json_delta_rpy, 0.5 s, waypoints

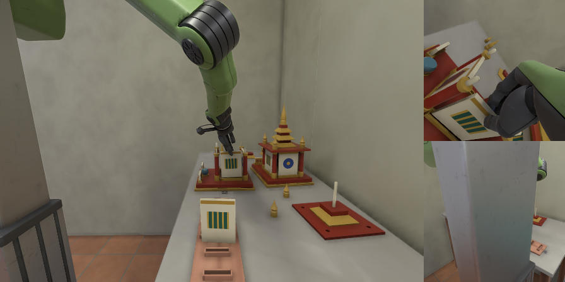R 368 -494 160, 17 -36 -92, 99 6 16, 2, tips 16 36 124, 23 54 126, 7 53 126, -10 37 63. Base. Camera -398 -430 354, 98 1 -19, 1 -100 -3

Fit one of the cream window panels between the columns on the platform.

{"arm": {"position": {"x": 0.3, "y": 3.5, "z": -3.7}, "rotation": {"roll": -0.1, "pitch": -0.1, "yaw": 0.0}, "grip": 0.00, "thumb": {"thumb_x": 1.7, "thumb_y": 19.9, "thumb_z": -7.9}, "index": {"index_x": -2.2, "index_y": -9.8, "index_z": -4.1}, "middle": {"middle_x": -1.5, "middle_y": -10.2, "middle_z": -5.5}, "ring": {"ring_x": 0.0, "ring_y": -0.1, "ring_z": 0.0}}, "base": {"forward": -0.1, "left": 0.0, "turn_left": 0.0}}
